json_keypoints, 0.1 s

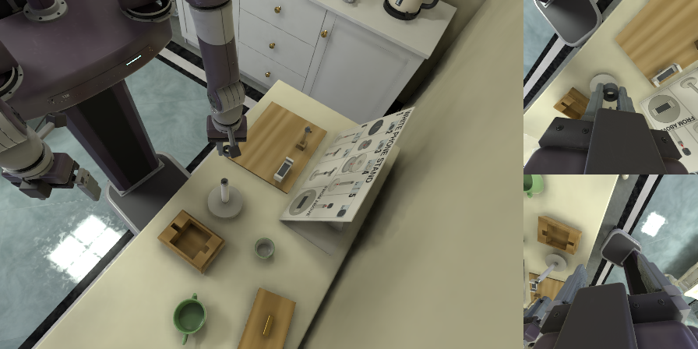R 300 -214 1094, 1 0 -100, -71 -70 -1, 94. L 395 139 987, 0 1 -100, 67 74 1, 27. Base. Camera 715 -154 1694, -25 38 -89, 72 69 9
{"right": {"points": [298.8, -213.9, 1214.0, 340.1, -173.8, 1094.3, 259.1, -254.0, 1093.7]}, "left": {"points": [395.1, 137.6, 1107.1, 411.1, 156.4, 987.4, 379.2, 121.4, 987.0]}, "base": [0.0, 0.0, 0.000]}

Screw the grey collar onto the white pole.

{"right": {"points": [298.8, -213.9, 1213.9, 340.1, -173.7, 1094.2, 259.1, -253.9, 1093.6]}, "left": {"points": [421.5, 100.1, 1112.4, 433.2, 115.2, 992.4, 409.9, 85.8, 992.3]}}
